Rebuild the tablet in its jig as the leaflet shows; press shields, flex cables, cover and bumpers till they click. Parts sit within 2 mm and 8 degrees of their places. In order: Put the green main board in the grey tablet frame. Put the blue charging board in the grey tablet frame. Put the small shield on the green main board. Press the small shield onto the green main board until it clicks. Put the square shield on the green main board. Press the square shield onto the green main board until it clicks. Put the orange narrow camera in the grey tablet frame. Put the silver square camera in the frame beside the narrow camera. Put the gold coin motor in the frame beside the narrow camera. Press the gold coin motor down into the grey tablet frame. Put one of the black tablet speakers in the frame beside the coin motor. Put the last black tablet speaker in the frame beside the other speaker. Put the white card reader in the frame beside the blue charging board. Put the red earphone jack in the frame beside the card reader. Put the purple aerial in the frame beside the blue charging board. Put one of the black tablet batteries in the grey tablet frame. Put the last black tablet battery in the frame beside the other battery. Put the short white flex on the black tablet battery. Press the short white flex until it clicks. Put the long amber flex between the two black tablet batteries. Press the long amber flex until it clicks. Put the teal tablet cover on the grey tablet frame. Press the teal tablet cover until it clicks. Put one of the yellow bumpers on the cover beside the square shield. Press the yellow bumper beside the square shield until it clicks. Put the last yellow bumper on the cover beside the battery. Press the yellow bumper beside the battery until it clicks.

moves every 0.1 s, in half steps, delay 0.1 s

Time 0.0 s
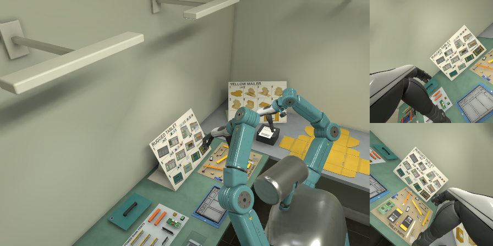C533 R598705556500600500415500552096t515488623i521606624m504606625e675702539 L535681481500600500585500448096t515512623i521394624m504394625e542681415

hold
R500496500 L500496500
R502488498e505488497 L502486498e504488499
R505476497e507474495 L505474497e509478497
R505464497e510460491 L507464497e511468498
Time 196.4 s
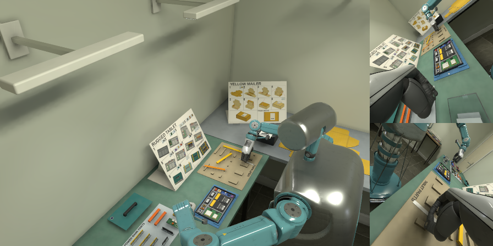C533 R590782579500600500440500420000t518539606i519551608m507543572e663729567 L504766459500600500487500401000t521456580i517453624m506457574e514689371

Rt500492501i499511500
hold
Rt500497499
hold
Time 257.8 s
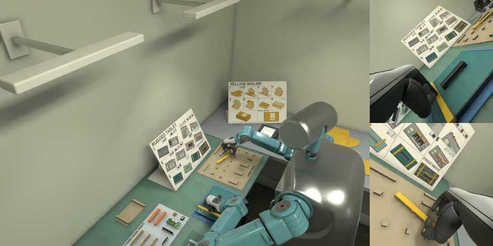C533 R564775590500600500434500575011t517529606i518565608m506544574e648748555 L528776482480596520571528436000t521456580i517453624m506456575e519728393

hold
hold
L501528496
L501530496i499498501
hold
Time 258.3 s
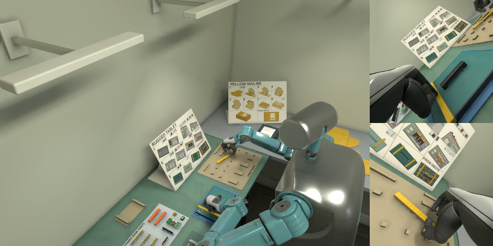C533 R564775591500600500434500575011t517529606i518565608m506544574e648748555 L528776482480596520571529436000t521456580i517454624m506456575e519728393

L503532496
Li499496501
hold
Li499495501
Li499496501
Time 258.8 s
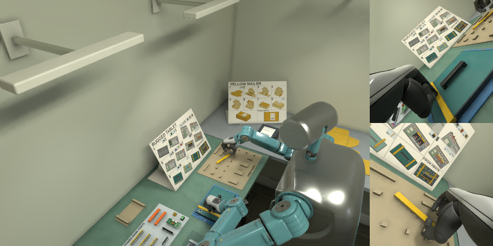C533 R564775591500600500434500575011t517529606i518565608m506544574e648748555 L528776482479596520571529436000t521456580i517453624m506456575e519728393

hold
R496504499 L501520496
R492506499 L501500496492502497500e491488505
R492508497 L493480493491514494500i499496501
R493508495 L478462484491534492500i499496501
R493508493 L465456468489552492500i500498501
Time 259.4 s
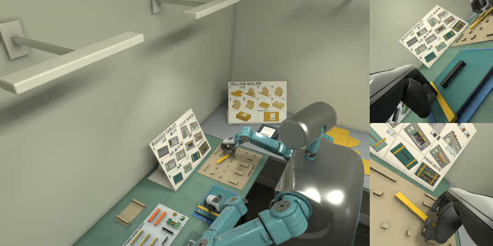C533 R563777590500600500434500575011t517529606i518565608m506544574e647749554 L527773481483597517567524430000t521456580i517452624m506456575e516721389

R493510495500498498500 L451468451485562491500i500499500
R494510497 L446478448483564491500
R498508500 L449484455485558491500i500501500e502410450
R500508500 L454490460487552494500e498416477
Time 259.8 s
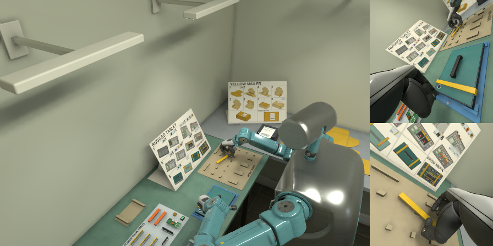C533 R562779589501600500433500575011t517529606i518565608m506544574e646749553 L518768471495599511532512406000t521456580i517452624m506456575e516702373

R500508500 L457494464489548496500
R500508500 L459496467488546498500
R500508500 L463496467488542500500
R500510500 L467498468492532499500
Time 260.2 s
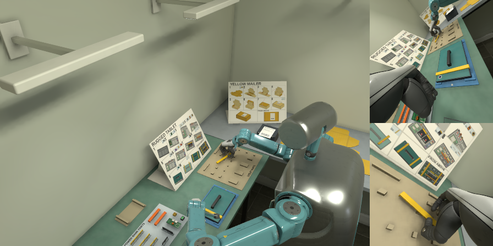C533 R562780589501600500433500575011t517529606i518565608m506544574e646749553 L509766463499600503499503400000t521456580i517452625m506456575e515691372

R500510500t500504500i500496500 L472500471496518499500
Rt500505500i500495500 L483502481498508500500
hold
Ri501495500
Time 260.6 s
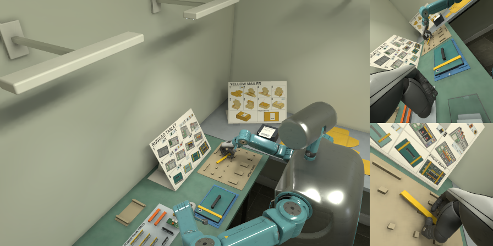C533 R561781589501600500433500575006t517532607i518562608m506544574e646749553 L504766458500600500487500401000t521456580i517452625m506456575e516692370

Ri501495500
Rt500501500i501495500
Rt500499499i500499499
Rt500502498i500497498m500500498
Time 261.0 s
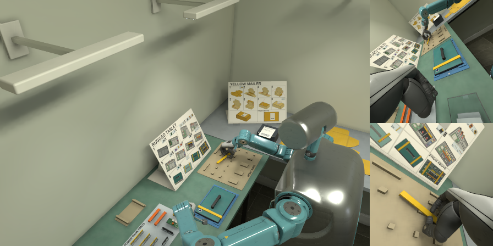C533 R562781589501600500433500575003t517533607i519558609m506544574e646749553 L504766458500600500487500401000t521456580i517452625m506456575e516692370

Rt501505497i501495496m500500497
Rt501506497
Rt501507497i501493496m500500497
Rm500500497
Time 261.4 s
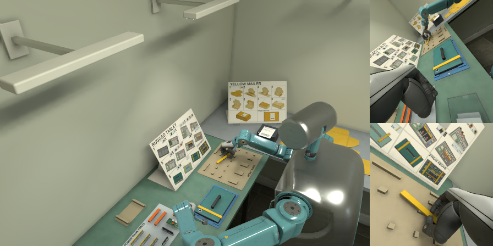C533 R562781589501600500433500575002t518534606i519558608m506544571e646749553 L504766458500600500487500401000t521456580i517452625m506456575e516692370

Rm500500497
Rm500500497
hold
Rm500500497
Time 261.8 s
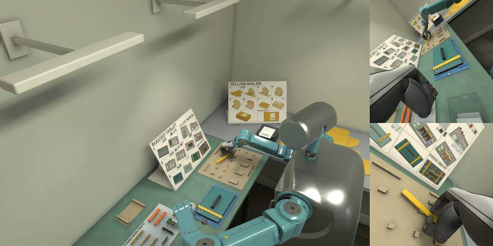C533 R562781589501600500433500575002t518534606i518558608m506544566e646749553 L504766459500600500487500401000t521456580i517452625m506456575e516692370

hold
Rm500500497
R502500498
hold
Rm500501498
hold
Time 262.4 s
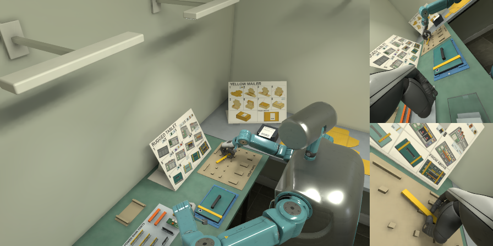C533 R562781589501600500433500575002t518534606i518558608m506544564e647749553 L504766458500600500487500401000t521456580i517452625m506456575e516692370

hold
R500484500
R499466496500498500500
R493456481500486500500
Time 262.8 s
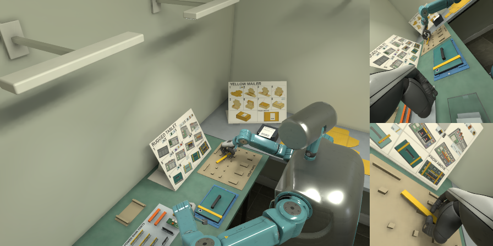C533 R562778589501600500433500574003t518534606i518558608m506545562e646749554 L504766459500600500487500401000t521456580i517452625m506456575e516692370

R488458462500470500500
R484466440500456500500
R478474423500450500500
R476484413500444500500
